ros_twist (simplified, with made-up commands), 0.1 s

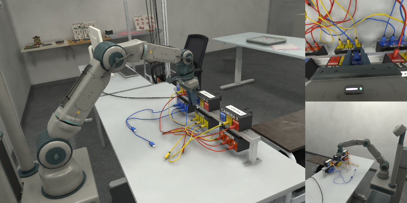R 691 112 139, 17 -3 -98, 1 100 -3, 27. Base. Camera 167 -804 609, 30 87 -40, 93 -37 -9

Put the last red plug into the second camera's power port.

twist: {linear: {x: -0.018, y: -0.008, z: 0.085}, angular: {x: 0.00, y: 0.00, z: 0.00}}
gripper: {position: 0.027}
cmd_vel: {linear: {x: 0.000, y: 0.000}, angular: {z: 0.00}}
